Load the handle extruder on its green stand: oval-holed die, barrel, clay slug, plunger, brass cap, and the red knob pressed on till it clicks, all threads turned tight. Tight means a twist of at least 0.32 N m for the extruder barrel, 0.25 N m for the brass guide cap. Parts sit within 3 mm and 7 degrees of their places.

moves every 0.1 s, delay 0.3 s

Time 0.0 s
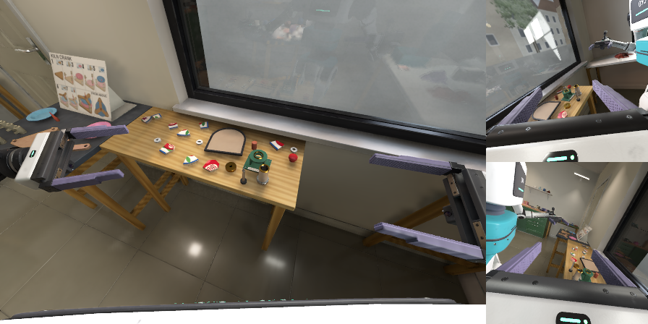C549 R560567291406507532531481593128e603598206 L424574324596507527526517405128e377585235

hold
B505500497
B518500489
B534499480
B545499473
L501501502 B548499471
B541499475
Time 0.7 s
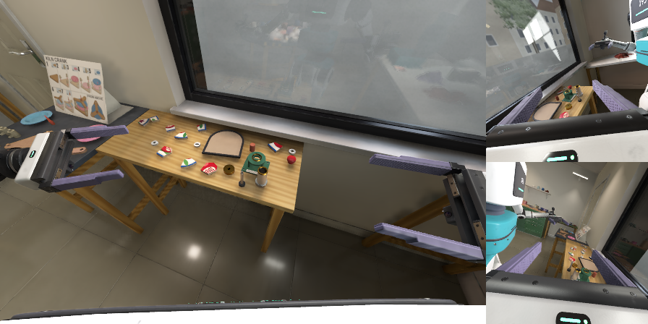C549 R561565293406507534533481593128e603595208 L426571329596507526524518405128e378583241

B528499483
hold
hold
hold
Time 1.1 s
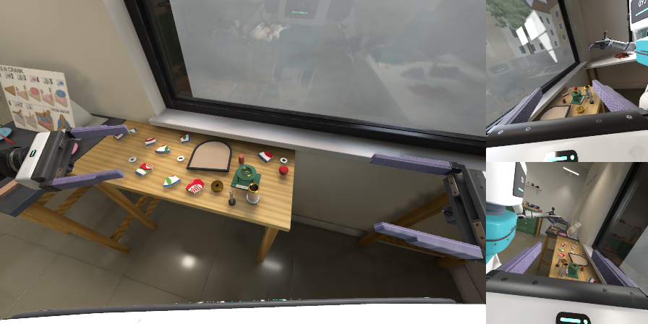C549 R558564294406507533531481593128e601594208 L423570327596507527525517405128e375581237

hold
hold
hold
L500501500500500500460
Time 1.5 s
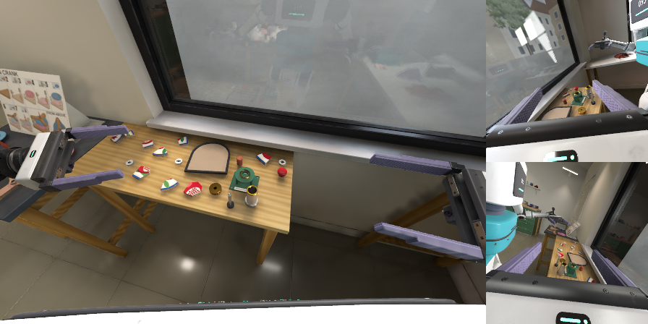C549 R563564289405507532530481593128e606595205 L427571321596507528526517405128e380582232

L501505505497498502460
L502510510494496504460
L503516515490494507460
L504520519486492509460
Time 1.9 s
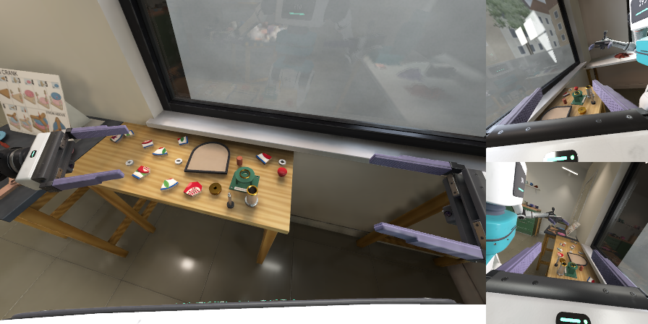C549 R563564289405507532530481593128e606595204 L427572322595509529527516405125e380582231

L504523521484490510462
L503524522484488510500
L503523521484487510500
L503522520484486510500
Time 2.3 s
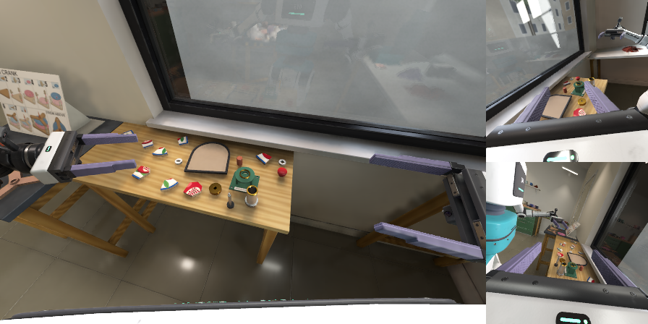C549 R563564289405507532530481593128e606595204 L428580330590526536537501407076e377577233

L501521519485485510500
L501521519486484509500
L501521518486484509500
L501521518487483509500
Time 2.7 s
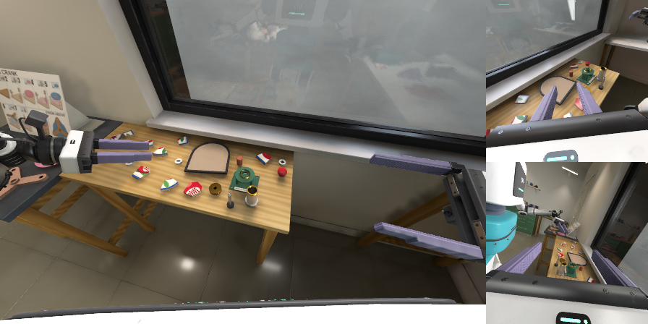C549 R563564289405507532530481593128e606595204 L430590339576549544556487418050e373571235

L501521518488482508500
L501520517488482508500
L500520517489482508500
L499521517490481509500
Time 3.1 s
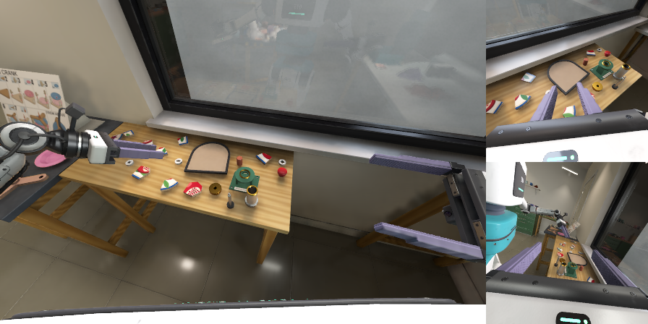C549 R563564289405507532530481593128e606595204 L430599346556567549576481438050e373568242

L499521517490480509500
L499521517491480508500
L499522518493479508500
L499523518494479509500
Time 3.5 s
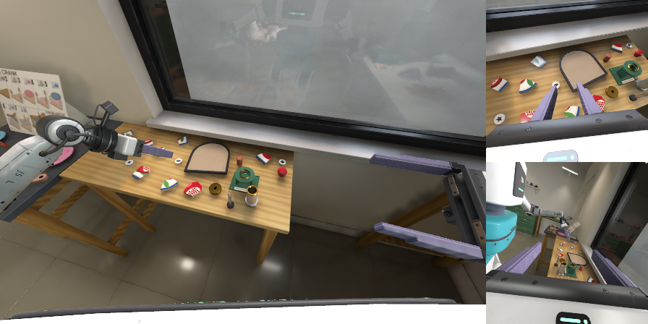C549 R562564289405507532530481593128e606595204 L430608354533580550592484464050e379570253

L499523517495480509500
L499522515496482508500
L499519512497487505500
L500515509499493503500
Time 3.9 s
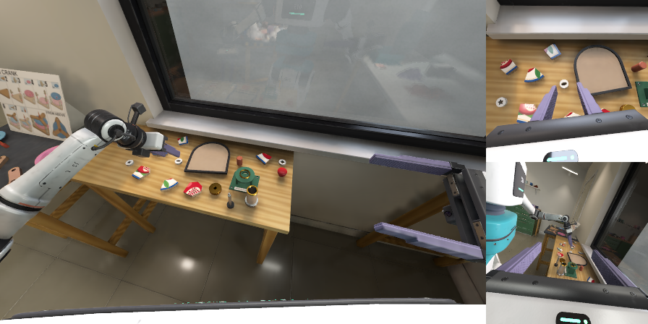C549 R563564289405507532530481593128e606595204 L430618362507588548600494495050e390574265

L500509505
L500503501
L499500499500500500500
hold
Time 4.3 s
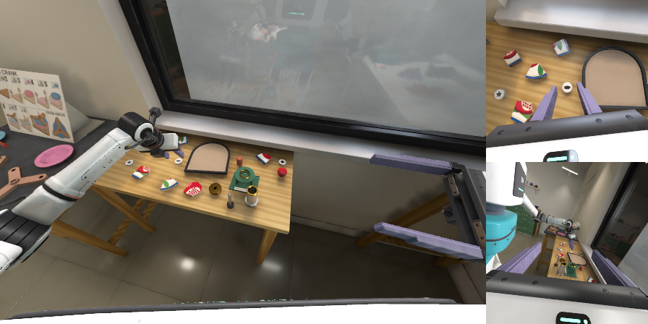C549 R562564289405507532530481593128e606595204 L429625366496589545600500508050e396576270

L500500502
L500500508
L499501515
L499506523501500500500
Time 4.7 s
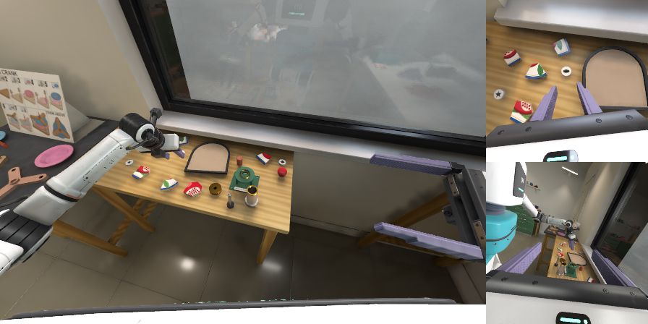C549 R563564289405507532530481593128e606595204 L429625366496589545600500508050e396576270

L499512527
L499514522
L499514515
L499512509
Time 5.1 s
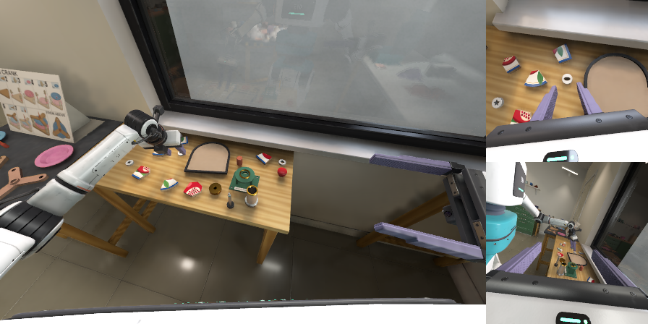C549 R563564289405507532530481593128e606595204 L429627375496589546600500508050e401575276

L500510505501500500500
L500506502
hold
hold
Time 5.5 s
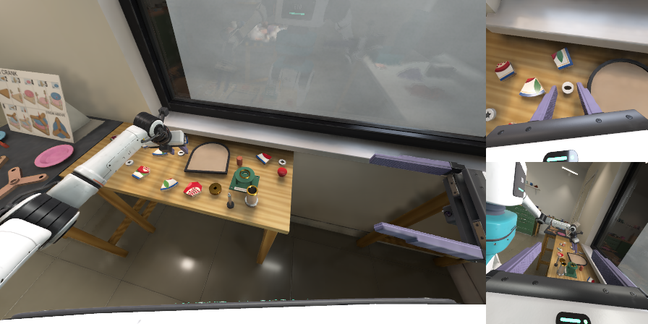C549 R563564289405507532530481593128e606595204 L428633380496589546600500508050e405576278

hold
L501500503
L501500506
L501500505
L500499502
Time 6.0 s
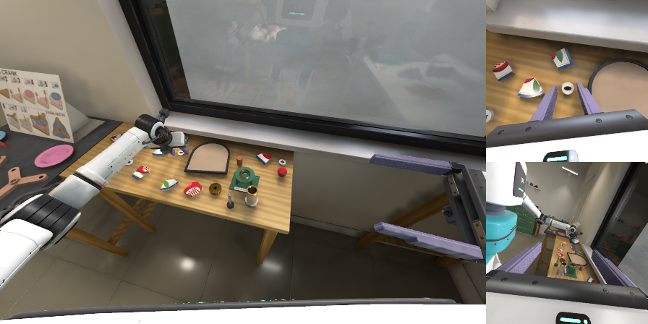C549 R562564289405507532530481593128e606595204 L428633380496588546600500508050e406576278

hold
hold
L500500500500500500476
hold
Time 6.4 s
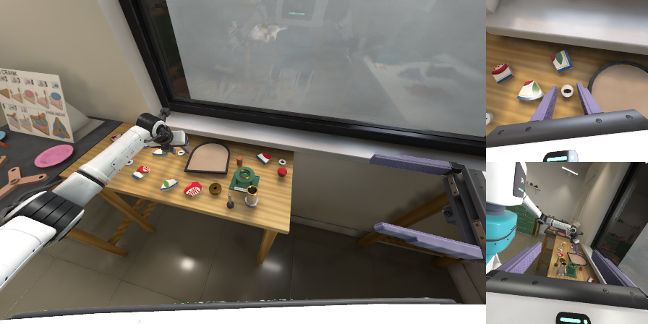C549 R563564289405507532530481593128e606595204 L429633381496588546600500508050e407575279

hold
hold
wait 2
L500499500
L503492499500501500495
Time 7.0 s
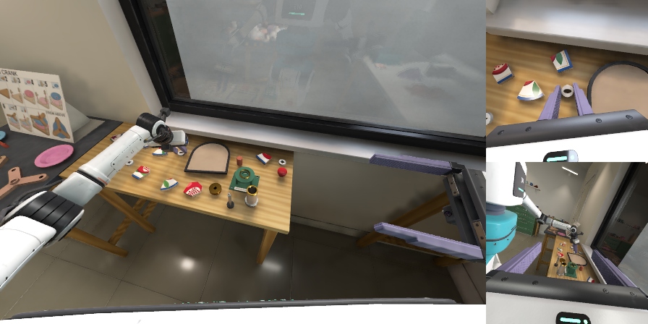C549 R563564289405507532530481593128e606595204 L429633381496588546600500508030e407575279

L508483496500502500500
L519476489500504500500
L530474483499507501500
L540476479499509501500e503502500
L545478476499510500500
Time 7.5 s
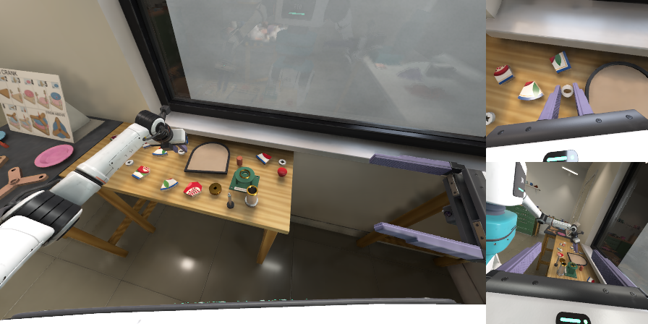C549 R563564289405507532530481593128e606595204 L431628380497588547600500506030e405574279

L547482474499511499500
L548484474498511500500
L548486474499511500500
L549487474499512500500
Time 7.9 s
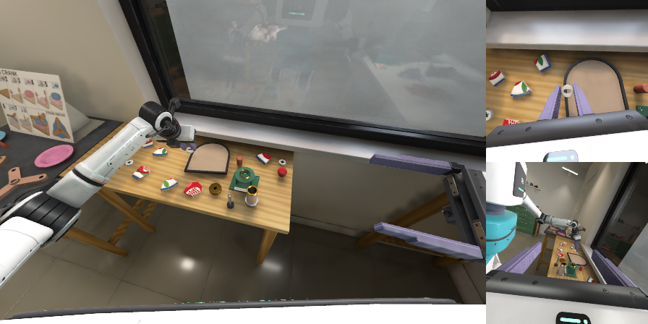C549 R563565289405507532530481593128e606595204 L449618370503589546600501492030e406575279

L549490473499512499500
L550492473500511499500
L550495473500511500500
L549496474500511500500
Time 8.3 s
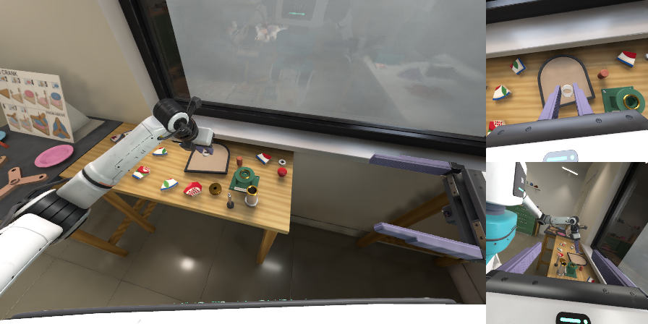C549 R562565289405507532530481593128e606595204 L470612359511589544597500475030e411576281

L547500475501510499500
L542505477501508499500
L530511483500505499500e517510498
L518513490500503500500
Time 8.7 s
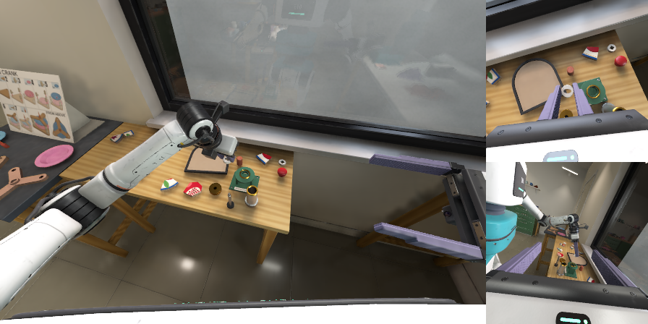C549 R563565289405507532530481593128e606595204 L492610347518589542591500460030e420578284

L508509496
hold
hold
hold
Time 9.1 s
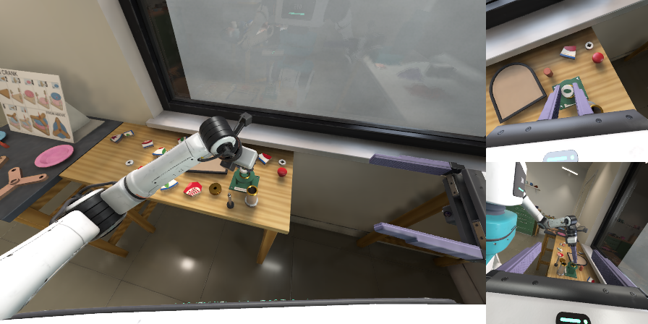C549 R562565289405507532530481593128e606595204 L503614341521589541588501453030e425581283

L499505500
L498510500
L498511500
L499509501
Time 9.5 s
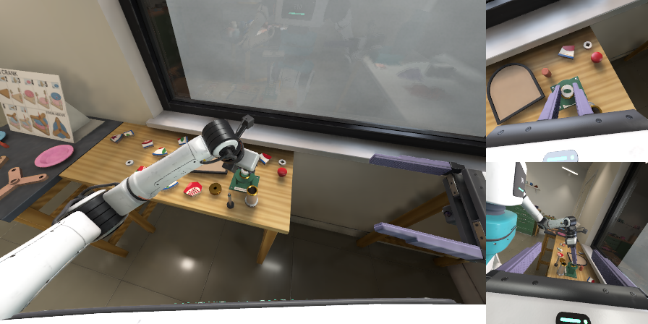C549 R563564289405507532530481593128e606595204 L503615341521588541588500453030e425581283

L500505501
hold
hold
L500501500500500500527
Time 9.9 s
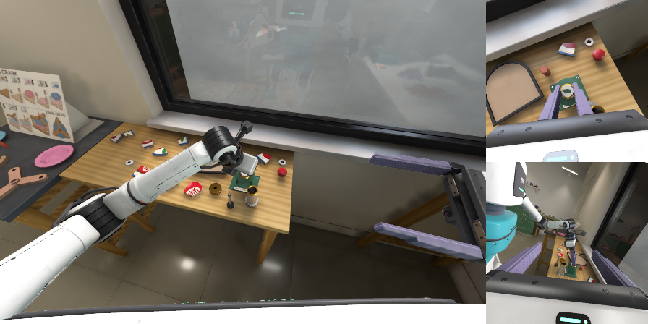C549 R563564289405507532530481593128e606595204 L503619341521588541588500453030e425582282

hold
hold
hold
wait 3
L500499500
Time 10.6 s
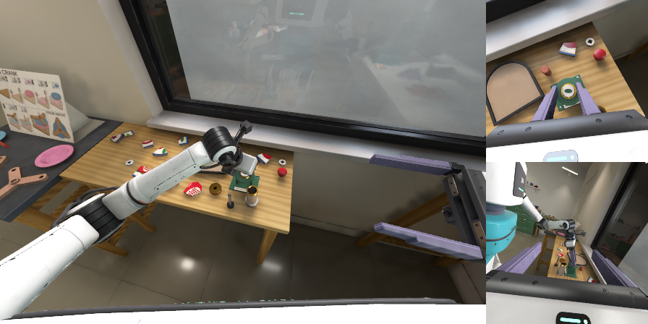C549 R563565289405507532530481593128e606595204 L503619341522588541588500453057e424582282

L500496499499499500500
L500492496498499500500
L500488493496497500500
L501487489492493501500
